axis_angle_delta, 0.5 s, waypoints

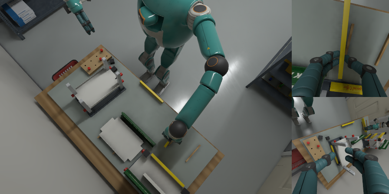R 468 -90 317, 5 60 -80, 28 76 59, 23, tips 0 -21 145, 12 20 147, -12 20 147. L 530 527 65, -1 1 -100, -13 99 1, 6, tips 0 16 146, 12 -7 147, -12 -8 147. Base. Camera 736 526 1092, -25 -23 -94, -70 72 1

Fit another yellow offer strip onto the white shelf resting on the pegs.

right position: 0.0 0.0 -0.1; rotation: 0.09 0.93 -0.35 0.1; gripper: 2.3; thumb: 0.0 0.0 0.0; index: 0.0 0.0 0.0; middle: 0.0 0.0 0.0
left position: 1.3 -3.1 6.2; rotation: -0.65 -0.25 -0.71 7.2; gripper: 0.0; thumb: 0.0 -1.5 -0.7; index: 0.0 1.1 -0.6; middle: 0.0 0.9 -0.4
base: 0.0 0.0 0.0
